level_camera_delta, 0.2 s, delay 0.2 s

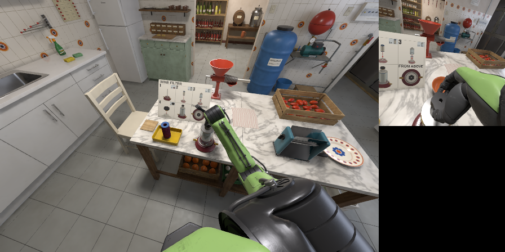R 114 543 529, -25 94 23, 67 0 74, 35, tips 15 21 124, 24 71 125, 6 71 124, -11 43 56. Base. Camera 1566, 0 74 68, 100 0 0

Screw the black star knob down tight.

R498501501486474479506t500496500i500504500m500504500r501500500 B500500500
